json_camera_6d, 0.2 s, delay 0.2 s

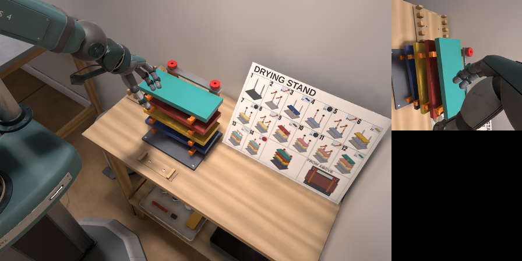R -115 -93 769, 45 71 55, 12 -65 75, 73, tips 15 3 124, 24 90 126, 6 91 125. Base. Camera 874, 1 -61 -79
{"arm": {"position": [-0.115, -0.093, 0.769], "rotation": [-0.887, 0.268, 0.375, 0.117, -0.654, 0.747], "gripper": 0.073, "thumb": [0.015, 0.003, 0.124], "index": [0.024, 0.090, 0.126], "middle": [0.006, 0.091, 0.125]}, "base": [0.000, 0.000, 0.000]}

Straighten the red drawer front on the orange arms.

{"done": true}
